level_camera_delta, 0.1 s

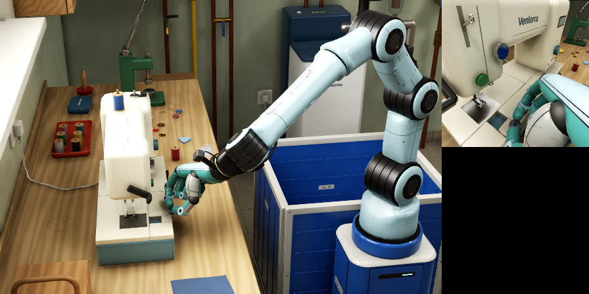R -124 853 1356, -47 85 -25, -47 0 88, 6, tips 21 38 128, 22 70 130, 8 54 76, -12 51 68, -26 50 61. Camera 952, 0 45 89, 100 1 0

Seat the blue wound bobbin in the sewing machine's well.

R493500498500500500494t501505498i501496498m500500499r500500500l501500500
